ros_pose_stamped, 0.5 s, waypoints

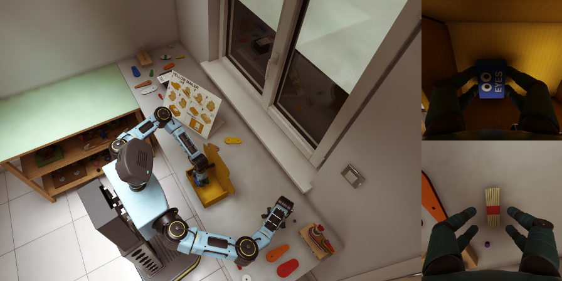R 547 -390 815, 0 0 -100, 40 92 0, 50, tips 18 -33 131, 19 33 131, -19 33 131, -19 -33 131. L 380 46 779, 0 1 -100, -14 -99 -1, 40, tips 19 27 131, 19 -29 131, -19 -28 131, -19 28 131. Base. Camera 21 -534 2197, 34 45 -83, 80 -60 0
right_pose: {position: {x: 0.5475, y: -0.3895, z: 0.8152}, orientation: {x: 0.205, y: 0.979, z: 0.001, w: 0.000}}
right_gripper: {position: 0.0501}
right_thumb: {thumb_x: 0.0185, thumb_y: -0.0331, thumb_z: 0.1310}
right_index: {index_x: 0.0186, index_y: 0.0332, index_z: 0.1307}
right_middle: {middle_x: -0.0186, middle_y: 0.0334, middle_z: 0.1308}
right_ring: {ring_x: -0.0186, ring_y: -0.0332, ring_z: 0.1311}
left_pose: {position: {x: 0.3802, y: 0.0461, z: 0.7789}, orientation: {x: -0.998, y: 0.068, z: 0.002, w: 0.003}}
left_gripper: {position: 0.0403}
left_thumb: {thumb_x: 0.0191, thumb_y: 0.0272, thumb_z: 0.1310}
left_index: {index_x: 0.0186, index_y: -0.0293, index_z: 0.1311}
left_middle: {middle_x: -0.0186, middle_y: -0.0283, middle_z: 0.1308}
left_ring: {ring_x: -0.0186, ring_y: 0.0282, ring_z: 0.1310}
base: {forward: 0.0000, left: 0.0000, turn_left: 0.000}

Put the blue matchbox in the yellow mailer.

right_pose: {position: {x: 0.5477, y: -0.3896, z: 0.8150}, orientation: {x: 0.205, y: 0.979, z: 0.001, w: 0.000}}
right_gripper: {position: 0.0508}
right_thumb: {thumb_x: 0.0185, thumb_y: -0.0333, thumb_z: 0.1310}
right_index: {index_x: 0.0186, index_y: 0.0336, index_z: 0.1308}
right_middle: {middle_x: -0.0186, middle_y: 0.0337, middle_z: 0.1308}
right_ring: {ring_x: -0.0186, ring_y: -0.0343, ring_z: 0.1311}
left_pose: {position: {x: 0.3802, y: 0.0460, z: 0.7680}, orientation: {x: -0.998, y: 0.067, z: 0.000, w: 0.001}}
left_gripper: {position: 0.0452}
left_thumb: {thumb_x: 0.0191, thumb_y: 0.0307, thumb_z: 0.1310}
left_index: {index_x: 0.0186, index_y: -0.0326, index_z: 0.1311}
left_middle: {middle_x: -0.0186, middle_y: -0.0317, middle_z: 0.1308}
left_ring: {ring_x: -0.0186, ring_y: 0.0317, ring_z: 0.1310}
base: {forward: -0.0001, left: -0.0001, turn_left: 0.000}
